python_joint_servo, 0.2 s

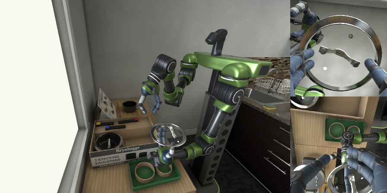R joints -47 70 76 -23 -109 -158, 556 234 442, 1 2 -100, -98 -19 -1, 30, tips 0 -24 146, 12 23 146, -12 23 147. L joints 7 7 92 -139 -79 90, 503 350 365, 0 1 100, 0 100 -1, 92, tips 0 57 148, 12 -52 147, -12 -52 147. Torso joints 557. Base. Camera 730 784 768, -24 -88 -40, -97 25 3
right.servo_j([-0.825, 1.221, 1.319, -0.404, -1.896, -2.761])
right.gripper.move(0.030)
right.move_thumb(0.000, -0.024, 0.146)
right.move_index(0.012, 0.023, 0.146)
right.move_middle(-0.012, 0.023, 0.147)
left.servo_j([0.130, 0.115, 1.605, -2.429, -1.380, 1.576])
left.gripper.move(0.092)
left.move_thumb(0.000, 0.057, 0.148)
left.move_index(0.012, -0.052, 0.147)
left.move_middle(-0.012, -0.052, 0.147)
torso.move(0.557)
base.move(0.000, 0.000, 0.000)

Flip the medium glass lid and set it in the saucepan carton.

right.servo_j([-0.917, 1.338, 1.138, -0.411, -1.850, -2.737])
right.move_thumb(0.000, -0.024, 0.145)
right.move_index(0.012, 0.023, 0.147)
left.servo_j([0.130, 0.115, 1.607, -2.430, -1.378, 1.575])
left.gripper.move(0.126)
left.move_thumb(0.000, 0.085, 0.139)
left.move_index(0.012, -0.075, 0.142)
left.move_middle(-0.012, -0.075, 0.142)
